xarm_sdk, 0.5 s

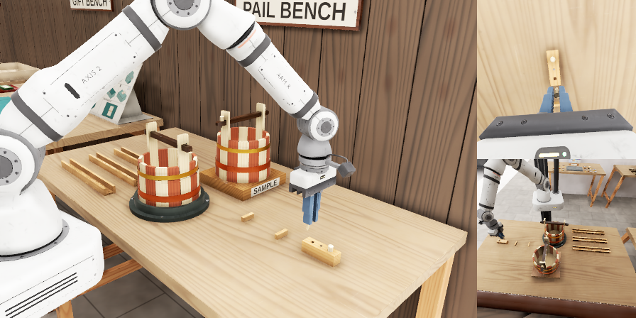R 536 -358 91, 0 -1 -100, -98 19 0, 10. Base. Camera -257 -725 547, 76 55 -35, 59 -81 1
arm.set_servo_cartesian([535.8, -358.3, 91.0, -179.8, -0.6, -100.7])
arm.set_gripper_position(80)
base.move(0.0, 0.0, 0.0)

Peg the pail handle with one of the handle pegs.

arm.set_servo_cartesian([523.6, -251.2, 179.4, -180.0, -0.5, -100.7])
arm.set_gripper_position(0)
base.move(0.2, 0.0, 0.0)
